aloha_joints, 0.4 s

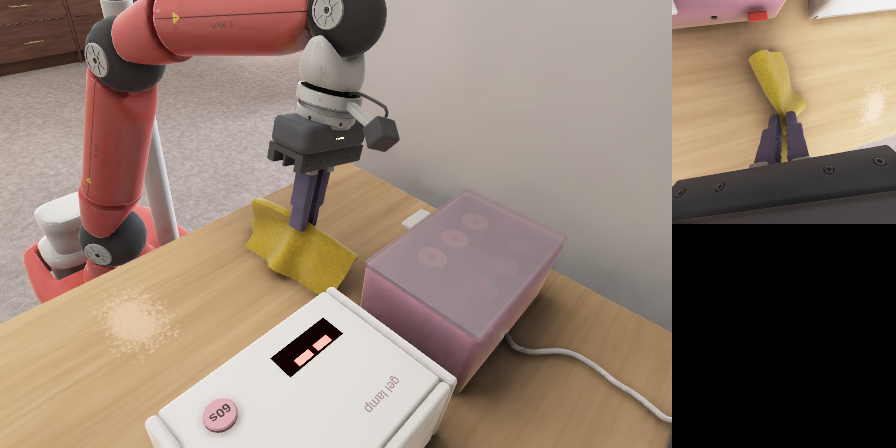R joints -36 13 -23 66 -10 103 6, 492 87 828, 3 -25 -97, 8 -96 25, 8. Torso joints 141. Camera 788 -204 1147, -51 60 -62, 73 68 7
[-0.628, 0.226, -0.410, 1.157, -0.169, 1.803, 0.104, 0.07, 0.141]

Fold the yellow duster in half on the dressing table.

[-0.668, 0.246, -0.358, 1.168, -0.044, 1.763, 0.226, 0.07, 0.141]
